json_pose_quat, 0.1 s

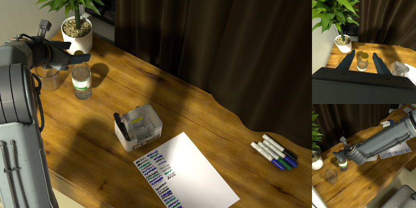R 647 344 229, 76 -7 -65, -9 -100 0, 70. Camera -92 -305 1362, 51 24 -82, 51 -86 6
{"arm": {"position": [0.647, 0.344, 0.229], "rotation": [0.018, 0.906, -0.040, 0.420], "gripper": 0.070}}

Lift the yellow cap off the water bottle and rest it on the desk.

{"arm": {"position": [0.648, 0.344, 0.229], "rotation": [0.017, 0.906, -0.040, 0.422]}}
